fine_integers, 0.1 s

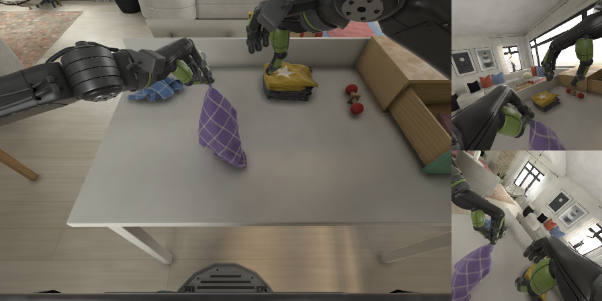R 488 -72 1149, 25 8 -97, 85 45 26, 45, tips 15 17 124, 21 77 125, 4 77 125, -13 78 122, -28 79 109. L 496 40 1094, 23 -59 -77, -87 24 -44, 0, tips 12 -46 119, 21 -46 124, 6 -55 125, -12 -47 121, -28 -49 110. Base. Head 0 54. Camera 97 1 1378, 59 0 -81, 0 -100 0
48797,-7173,114927,15314,25254,2916,4526,1520,1668,12428,2087,7687,12523,408,7700,12517,-1263,7772,12155,-2759,7933,10912,49625,4018,109364,15664,-23513,9847,0,1170,-4608,11948,2141,-4647,12438,558,-5495,12489,-1244,-4661,12108,-2755,-4875,10953,0,0,0,-5,9417

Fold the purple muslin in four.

48432,-9653,115242,14764,25676,3788,4534,1467,1594,12439,2090,7671,12521,406,7668,12573,-1299,7849,12182,-2806,7891,10955,50375,5476,111775,15637,-24906,9029,0,2022,-7472,10160,1768,-2256,11043,457,-4283,11884,-1251,-4726,12158,-2743,-4934,10952,-15,6,3,0,9411
